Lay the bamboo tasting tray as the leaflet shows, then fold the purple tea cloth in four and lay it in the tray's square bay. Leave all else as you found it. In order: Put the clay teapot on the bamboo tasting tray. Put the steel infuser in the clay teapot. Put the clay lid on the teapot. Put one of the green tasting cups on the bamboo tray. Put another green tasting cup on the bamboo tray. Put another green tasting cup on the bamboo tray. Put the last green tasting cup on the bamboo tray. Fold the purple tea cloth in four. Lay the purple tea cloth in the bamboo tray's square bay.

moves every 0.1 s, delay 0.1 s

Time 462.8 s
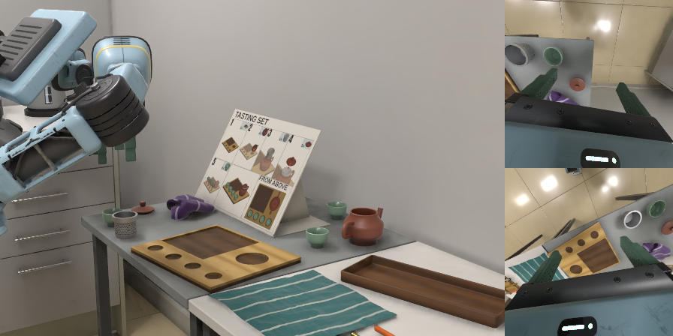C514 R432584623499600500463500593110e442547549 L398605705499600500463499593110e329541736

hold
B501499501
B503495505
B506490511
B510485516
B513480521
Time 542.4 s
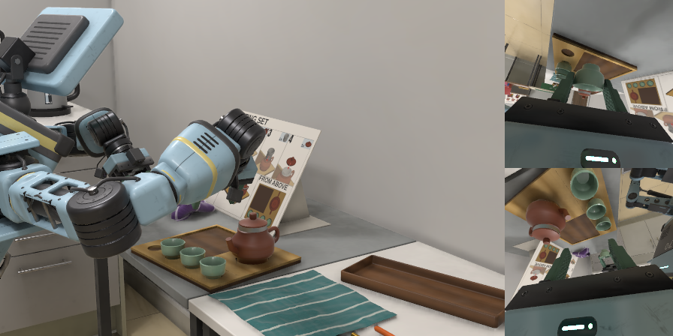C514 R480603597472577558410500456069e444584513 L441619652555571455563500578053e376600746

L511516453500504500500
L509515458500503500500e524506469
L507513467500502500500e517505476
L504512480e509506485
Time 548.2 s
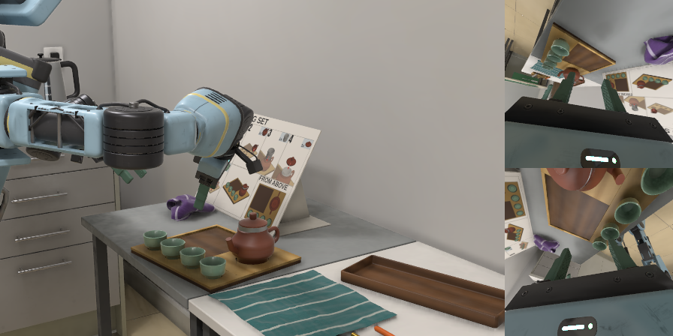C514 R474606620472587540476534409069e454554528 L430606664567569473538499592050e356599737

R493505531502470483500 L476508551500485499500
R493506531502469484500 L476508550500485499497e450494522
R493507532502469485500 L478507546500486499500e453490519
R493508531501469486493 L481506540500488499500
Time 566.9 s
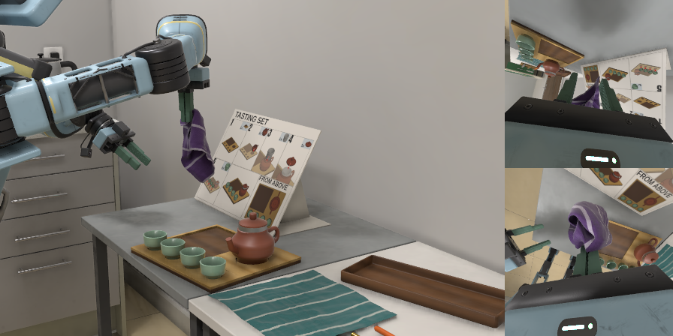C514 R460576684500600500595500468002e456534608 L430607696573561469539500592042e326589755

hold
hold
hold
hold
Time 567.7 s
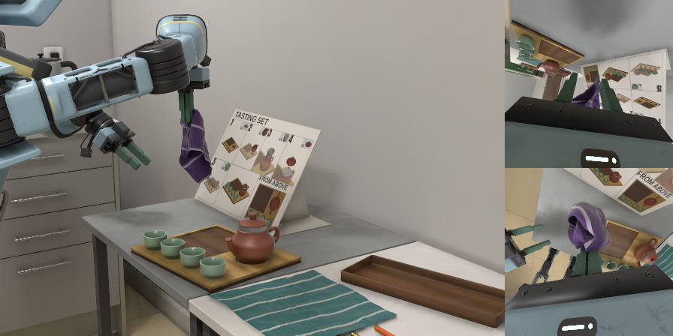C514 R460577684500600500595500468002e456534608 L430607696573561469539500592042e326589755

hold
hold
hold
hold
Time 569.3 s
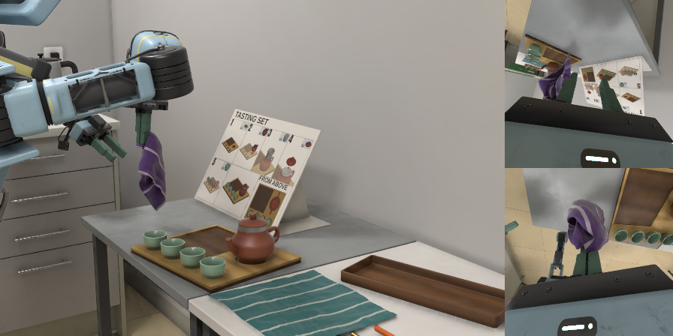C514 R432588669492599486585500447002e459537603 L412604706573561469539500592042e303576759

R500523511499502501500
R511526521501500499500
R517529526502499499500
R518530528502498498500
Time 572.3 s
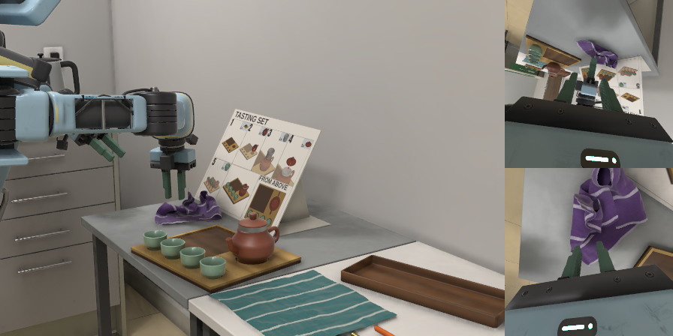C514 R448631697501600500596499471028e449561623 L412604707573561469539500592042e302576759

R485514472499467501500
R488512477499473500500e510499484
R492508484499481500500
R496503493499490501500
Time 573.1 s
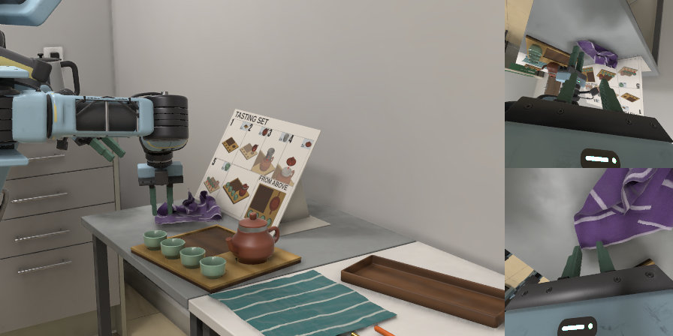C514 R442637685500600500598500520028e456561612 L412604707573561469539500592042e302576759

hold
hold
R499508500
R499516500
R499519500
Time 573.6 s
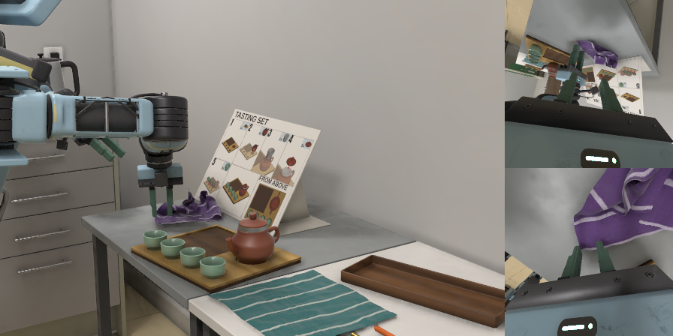C514 R441639685500600500598500520028e456562612 L412604707573561469539500592042e302576759

R500515501
R500509500
hold
hold
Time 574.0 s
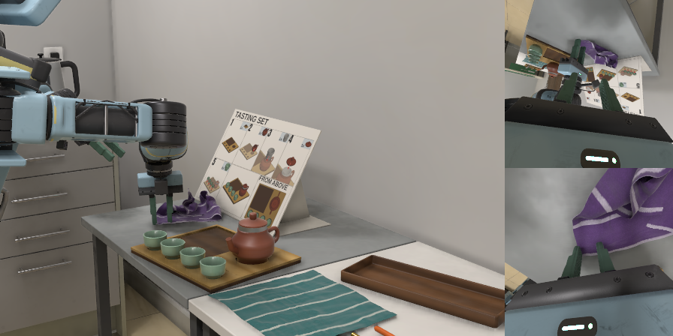C514 R441643685500600500598500520028e455565613 L411604707573561469539500592042e302576759

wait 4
R500504500500500500493
R500504501500500500490
R500504501500500499490
R500504501499500499491
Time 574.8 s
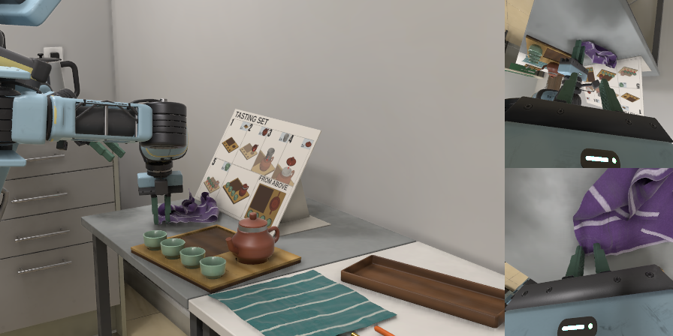C514 R441643685500600500598500520018e455565613 L411604707573561469539500592042e302576759

hold
R501504501500500500495
R500504501
R500504501
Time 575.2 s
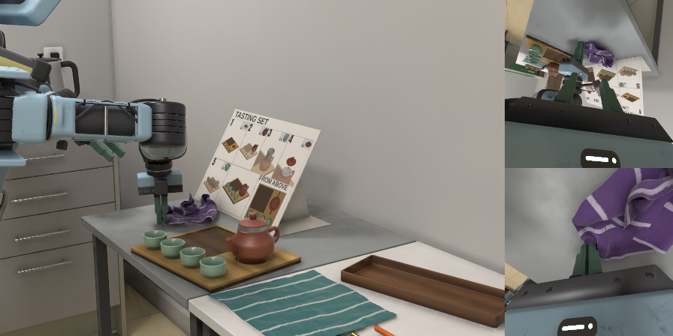C514 R441643686500600500598500520001e455565613 L411604707573561469539500592042e302576759

hold
R500504501
hold
hold
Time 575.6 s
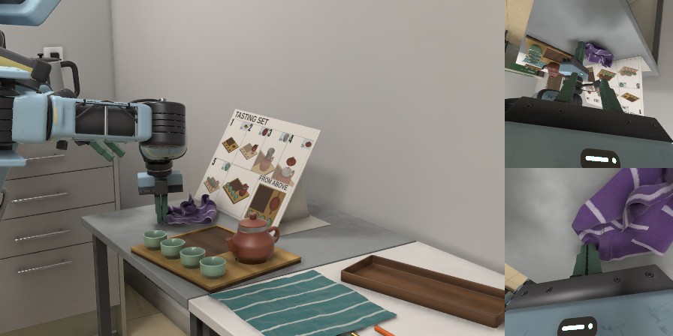C514 R441643686500600500598500520001e455565614 L411604707573561469539500592042e302576759

hold
R500496500 L505501498
R500487500 L512502494
R501476500 L521503488
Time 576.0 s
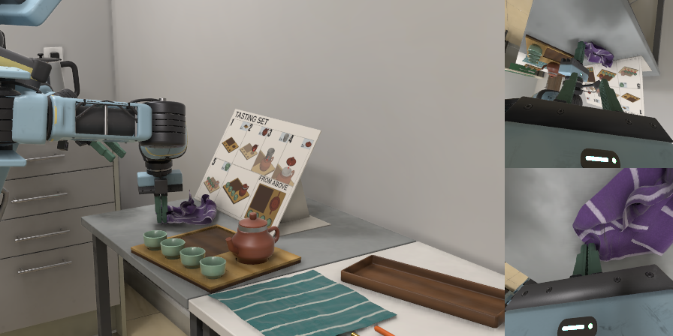C514 R441642686500600500598500520001e455565614 L413604706573561469539500592042e303576759

R503467500500501500500 L527504484
R507458499500502500500 L530505482
R510452498 L530505484e538516493
R512447498500502500500 L523504487e529510494
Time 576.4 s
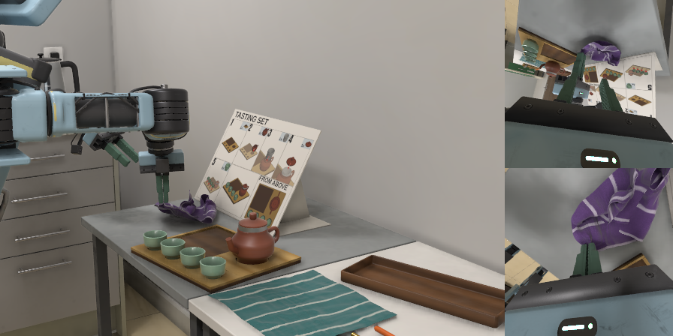C514 R443627686500600500598500518001e456558612 L424606699573561469539500592042e317585757

R513445498500502500500 L515503491
R514445498500502500500 L507501496
R515445498500503500500
R514444499499505500500
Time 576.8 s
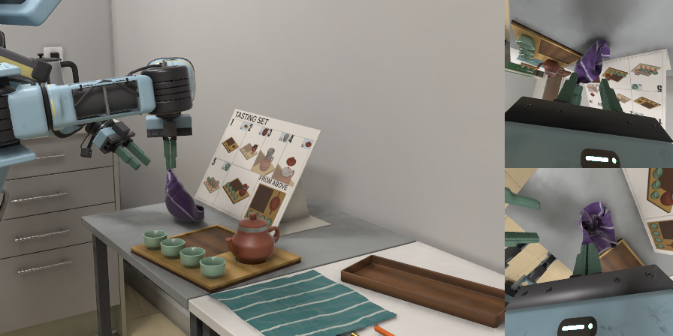C514 R449603685501600500599499516001e458546609 L430607696573561469539500592042e326588755

R514445498499508500500
R512448498500515500500
R512451498501521500500
R510454499500527500500e491473502 Le500500500
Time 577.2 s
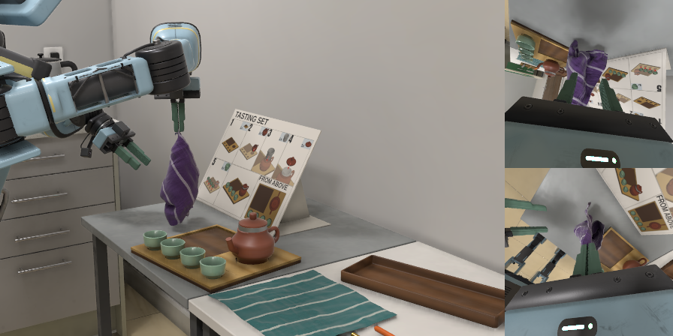C514 R455580684500600500600500499001e456534608 L430607696573561469539500592042e326588755

R509457499500529500500
R507467499500525500500
R506479499500519500500
R504497500500511500500
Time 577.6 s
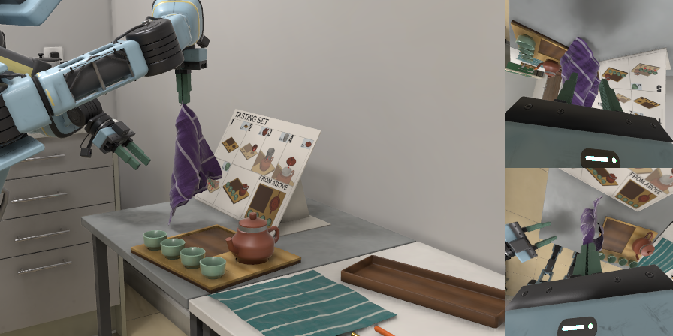C514 R459564684500600500592500462001e453525609 L430607696573561469539500592042e326588755

R502513500500505500500
R501524500
R501527500
R500525500
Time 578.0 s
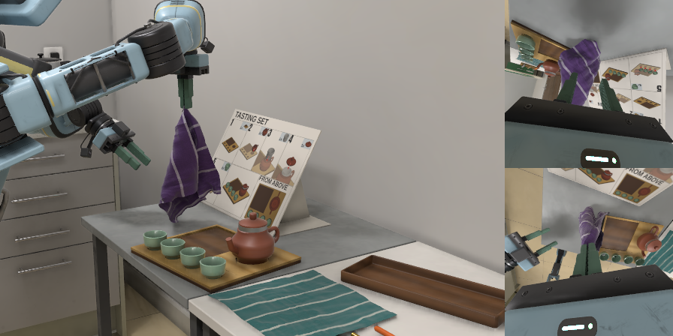C514 R460570684500600500589500455001e453526608 L430607696573561469539500592042e326588755

R500520500
R500512500
hold
hold
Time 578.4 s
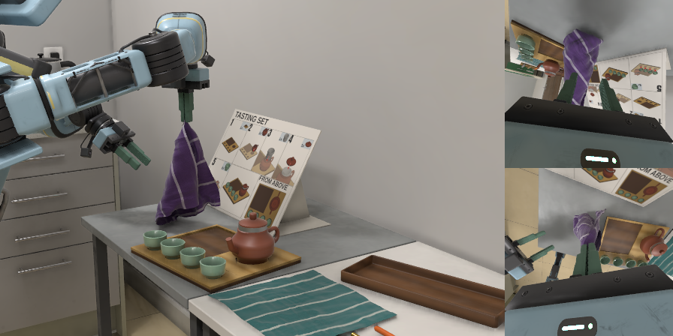C514 R460577684500600500589500455001e455530608 L430607696573561469539500592042e326588755

hold
hold
hold
hold
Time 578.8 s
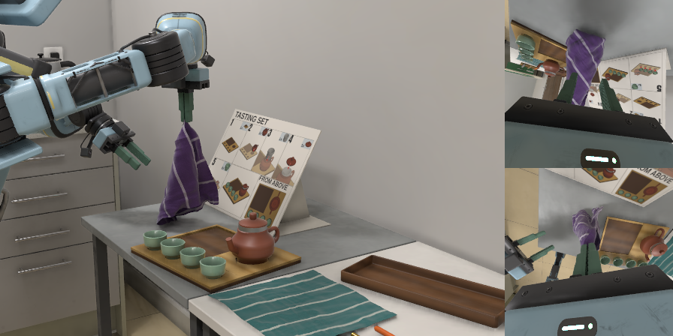C514 R460577684500600500589500455001e455530608 L430607696573561469539500592042e326588755

hold
hold
hold
hold
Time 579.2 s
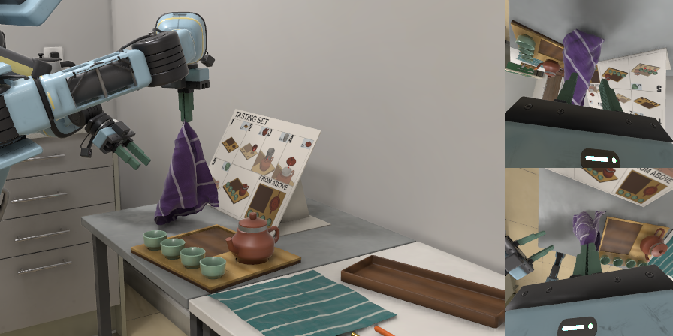C514 R460577684500600500589500455001e455530608 L430607696573561469539500592042e326588755

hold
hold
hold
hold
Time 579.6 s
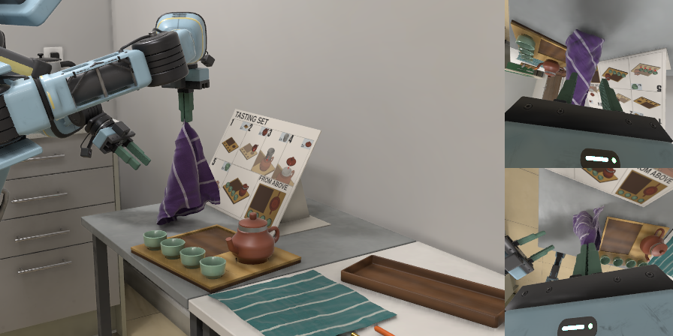C514 R460577684500600500589500455001e455530608 L430607696573561469539500592042e326588755

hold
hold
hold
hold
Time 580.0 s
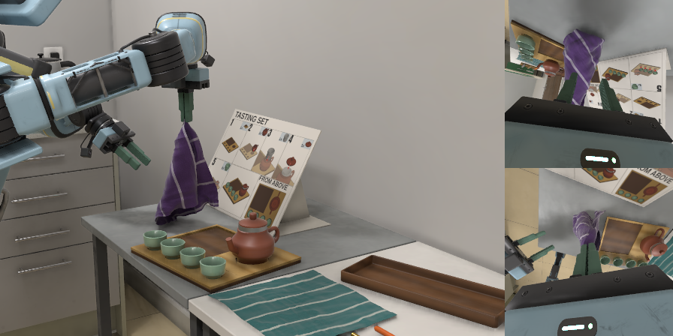C514 R460577684500600500589500455001e455530608 L430607696573561469539500592042e326588755

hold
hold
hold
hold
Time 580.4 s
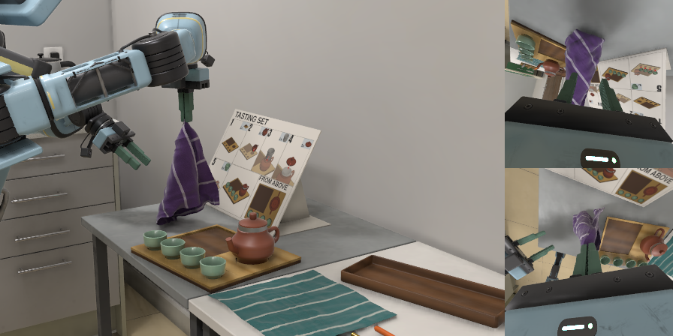C514 R460577684500600500589500455001e455530608 L430607696573561469539500592042e326588755

R500498500500494500500 L502503503500503500500
R500496500500486500500 L504506508500508500500
R500493500500478500500 L508510515500514500500
R500492500500471500500 L511513520500518500500
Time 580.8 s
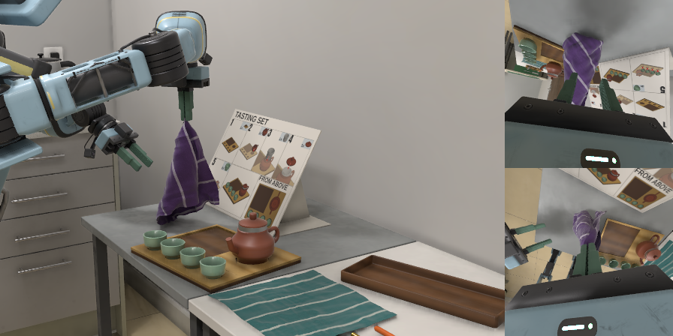C514 R460575684500600500595500468001e455530608 L431608698570561464546500589042e325587756

R500491500499468500500 L512514522501519500500
R500491500499467500500 L511513521501519500500
R500491500500467500500 L508511516500516500500
R501492500500467500500 L505507511500511499500
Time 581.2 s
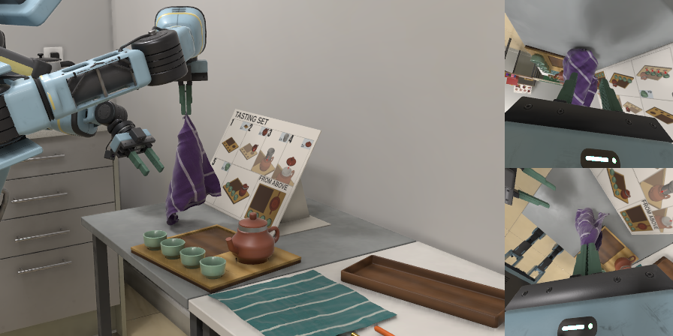C514 R459572684500600500599500515001e455530608 L436614707557562446569500573042e328585756

R500494500499467500500 L503503505500506499500
R499496500499467500500
R500498500500467500500
R501499500500466500500
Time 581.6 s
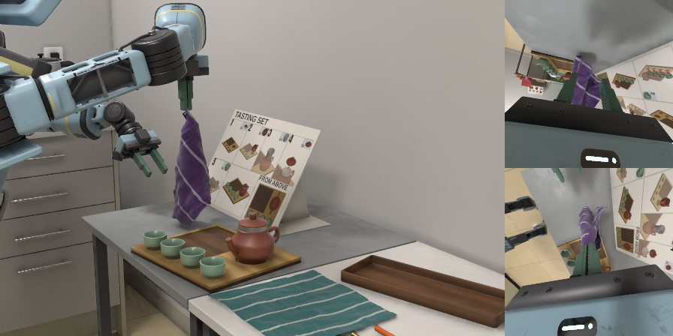C514 R459569684500600500581500559001e454530609 L437615709553561441574500567042e331586755

R500500499499467500500
R500500500499467500500
R500500500500466500500
R500500500500467500500
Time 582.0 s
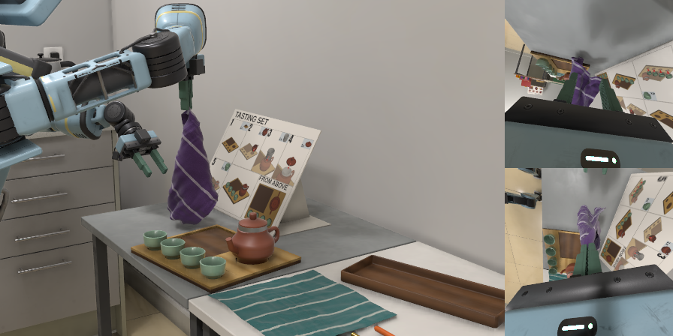C514 R460569684500600500543500590001e455531609 L437615709553561442574500567042e331586755

R500501500499468500500e500498500
R500502500499469500500
R500506500500475500500
R500512500500481500500 L500500500
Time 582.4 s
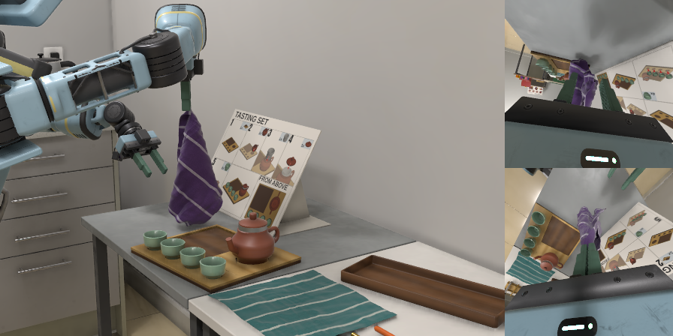C514 R460570684500600500498500600001e455531609 L437615709553561442574500567042e331586755

R500515500500487500500
R500514500500492500500
R500509500500496500500
hold
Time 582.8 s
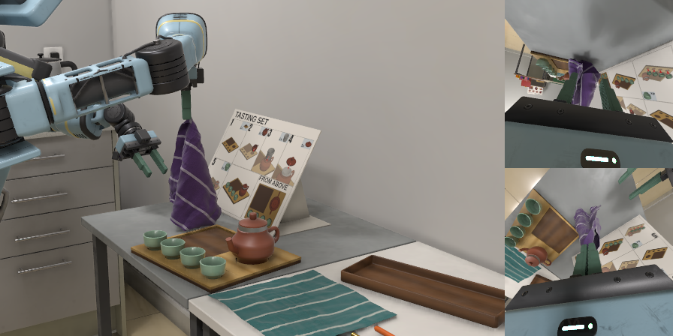C514 R460575684500600500481500598001e456534608 L437615709553561442574500567042e331586755

hold
R500500500
hold
hold
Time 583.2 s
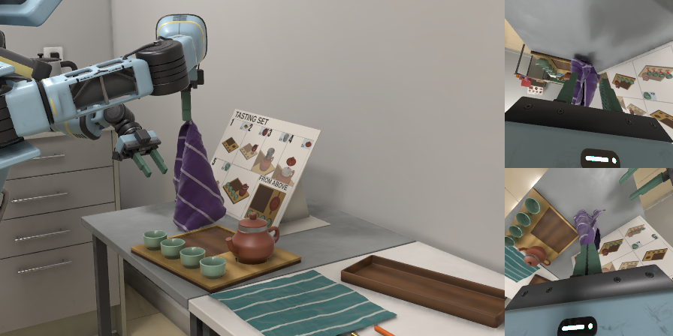C514 R460576684500600500481500598001e456535608 L437615709553561442574500567042e331586755

hold
hold
hold
hold
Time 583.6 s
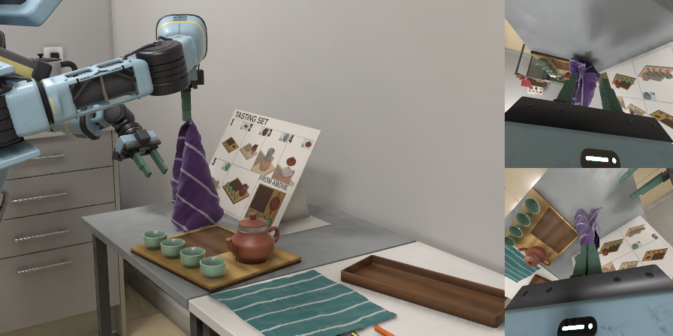C514 R460576684500600500481500598001e456535608 L437616709553561442574500567042e331586755

hold
hold
hold
hold
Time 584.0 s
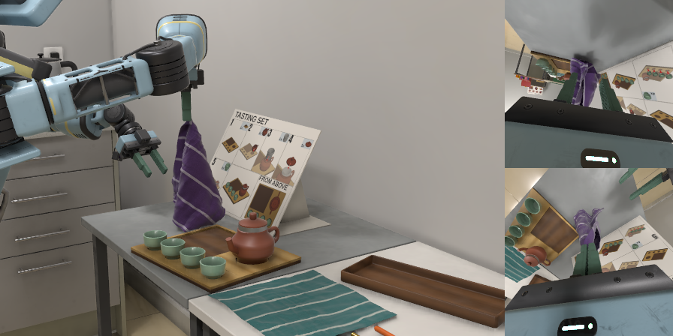C514 R460576684500600500481500598001e456535608 L437616709553561442574500567042e331586755

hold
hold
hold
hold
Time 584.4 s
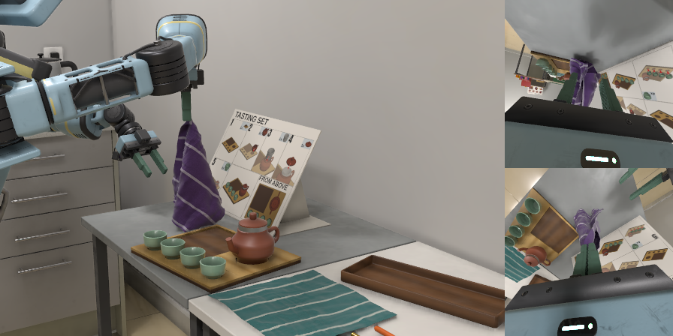C514 R460576684500600500481500598001e456535608 L437616709553561442574500567042e331586755

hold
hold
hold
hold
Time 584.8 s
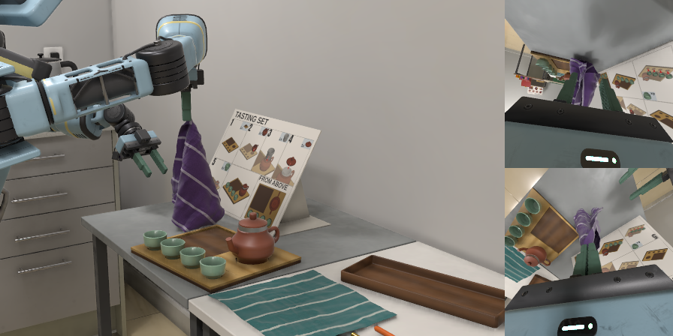C514 R460576684500600500481500598001e456535608 L437616709553561442574500567042e331586755

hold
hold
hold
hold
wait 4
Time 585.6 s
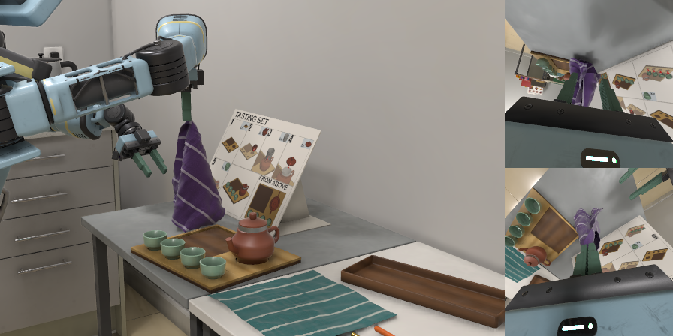C514 R460576684500600500481500598001e456535608 L437616709553561442574500567042e331586755

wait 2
L500501499
L504503495500504500500
L508506490500510500500
L515509484500517500500
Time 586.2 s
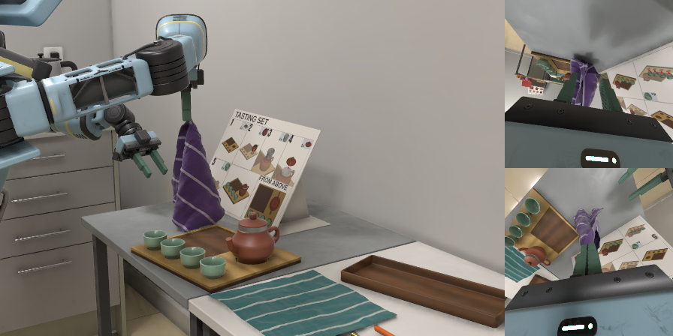C514 R460576684500600500481500598001e456535608 L438616708552561440576500566042e332586755

L518512479500520500500
L515511480500518500500
L510508486500514500500
L505503494
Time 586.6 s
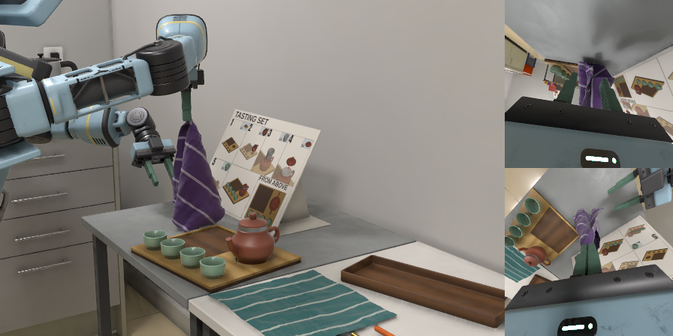C514 R460576684500600500481500598001e456535608 L444620700535561429590500544042e347590748

L502501498
L500500500500500500500
hold
hold
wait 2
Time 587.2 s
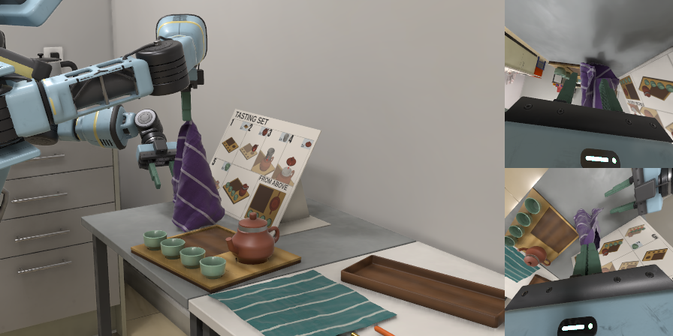C514 R460576684500600500481500598001e456535608 L445621699530561427593500538042e351590747

L503504495
L506508488e506500496
L508512483e509502493
L508513483
L507514483
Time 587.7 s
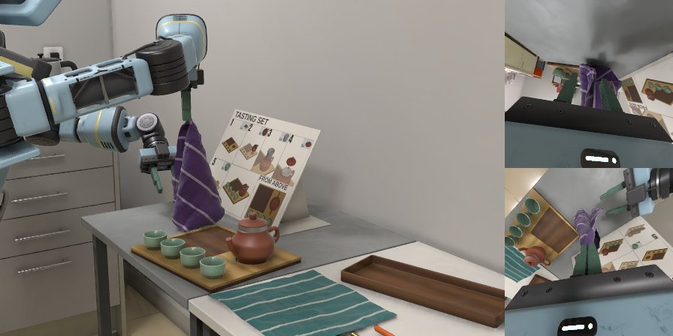C514 R460576684500600500481500598001e456534608 L447624695530561427593500538042e353591745

L505512487
L503506493
L501502498
hold
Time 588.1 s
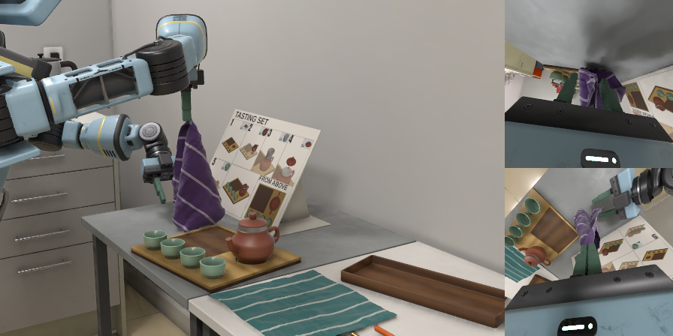C514 R460576684500600500481500598001e456535608 L450629689530561427593500538042e356593742

L500500500501500500460
L500500500501500500460
L500500500500500500464
hold
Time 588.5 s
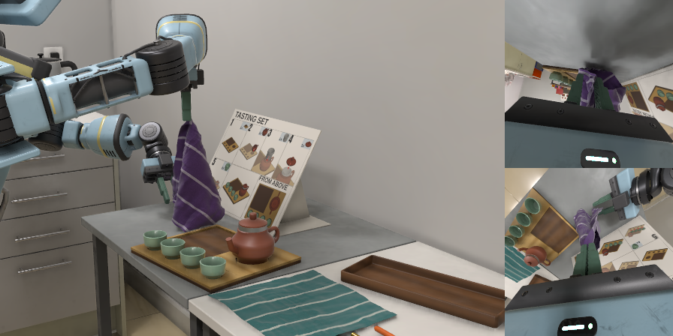C514 R460576684500600500481500598001e456534608 L450629689530562427593499538015e356593742

hold
hold
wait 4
R497501497500501500500 L495495502503499501500
R493501493501503499500 L489490503506499502500
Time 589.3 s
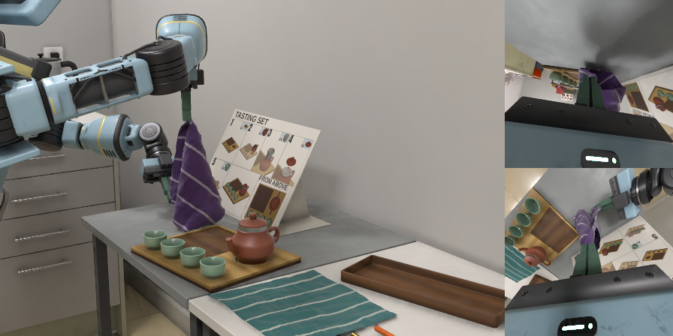C514 R460576684500600500481500598001e456534608 L450629689530561427593500538002e356593742

R490501490501504498500 L480483506510498504500
R488501488501505498500 L473477507514497506500
R485501485502507498500 L467470510517496507500
R482501481503509498500 L463466512519496507500
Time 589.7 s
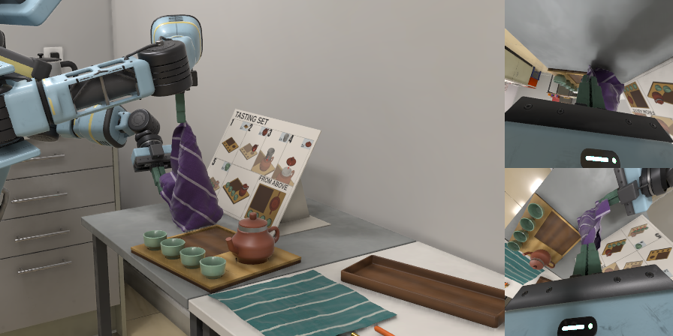C514 R456576680503600501486499599001e458534604 L442622691529573438591499541002e351586748

R479502479503509497500 L463463512519496507500
R478502478503510497500 L463462512519495508500
R478502478503510497500 L466462510519495507500e498462510
R478503478503510498500 L469461508518496506500e502462506
